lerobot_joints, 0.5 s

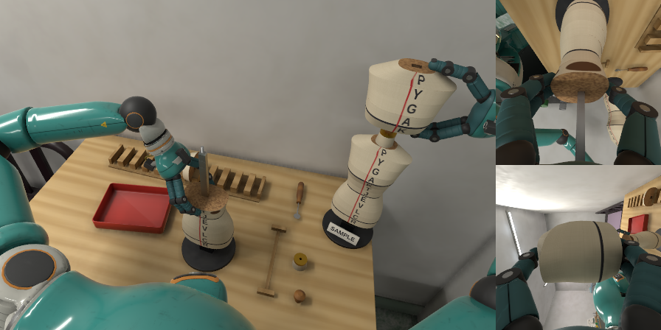R joints 74 63 -2 64 142 -91 132, 504 -275 510, 4 100 1, 3 1 -100, 105, tips 0 -66 145, 12 56 146, -12 56 146. L joints 87 79 -56 122 -62 67 61, 378 110 225, -2 -54 -84, 100 -4 1, 72, tips 0 47 146, 12 -40 147, -12 -44 147. Torso joints 467. Base. Camera -83 -126 834, 69 19 -70, 31 -95 5
{"right_j1.pos": 74.2, "right_j2.pos": 62.8, "right_j3.pos": -1.5, "right_j4.pos": 63.7, "right_j5.pos": 141.8, "right_j6.pos": -91.2, "right_j7.pos": 132.3, "right_grip.pos": 83, "right_thumb_x.pos": 0.0, "right_thumb_y.pos": -65.6, "right_thumb_z.pos": 145.3, "right_index_x.pos": 11.5, "right_index_y.pos": 56.4, "right_index_z.pos": 146.4, "right_middle_x.pos": -11.5, "right_middle_y.pos": 56.5, "right_middle_z.pos": 146.2, "left_j1.pos": 87.5, "left_j2.pos": 78.7, "left_j3.pos": -56.2, "left_j4.pos": 122.5, "left_j5.pos": -61.5, "left_j6.pos": 66.9, "left_j7.pos": 60.7, "left_grip.pos": 57, "left_thumb_x.pos": 0.0, "left_thumb_y.pos": 47.0, "left_thumb_z.pos": 145.9, "left_index_x.pos": 11.5, "left_index_y.pos": -40.0, "left_index_z.pos": 147.1, "left_middle_x.pos": -11.5, "left_middle_y.pos": -44.2, "left_middle_z.pos": 147.2, "t1.pos": 467.5, "forward.pos": 0.0, "left.pos": 0.0, "turn_left.pos": 0.0}

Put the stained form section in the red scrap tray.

{"right_j1.pos": 74.1, "right_j2.pos": 62.8, "right_j3.pos": -1.5, "right_j4.pos": 63.8, "right_j5.pos": 141.8, "right_j6.pos": -91.1, "right_j7.pos": 132.3, "right_grip.pos": 71, "right_thumb_x.pos": 0.0, "right_thumb_y.pos": -51.4, "right_thumb_z.pos": 147.3, "right_index_x.pos": 11.5, "right_index_y.pos": 42.2, "right_index_z.pos": 147.7, "right_middle_x.pos": -11.5, "right_middle_y.pos": 43.2, "right_middle_z.pos": 146.8, "left_j1.pos": 87.5, "left_j2.pos": 78.7, "left_j3.pos": -56.2, "left_j4.pos": 122.4, "left_j5.pos": -61.5, "left_j6.pos": 66.9, "left_j7.pos": 60.7, "left_grip.pos": 44, "left_thumb_x.pos": 0.0, "left_thumb_y.pos": 39.7, "left_thumb_z.pos": 145.9, "left_index_x.pos": 11.5, "left_index_y.pos": -33.2, "left_index_z.pos": 146.1, "left_middle_x.pos": -11.5, "left_middle_y.pos": -36.8, "left_middle_z.pos": 146.1, "t1.pos": 467.6, "forward.pos": 0.0, "left.pos": 0.0, "turn_left.pos": 0.0}
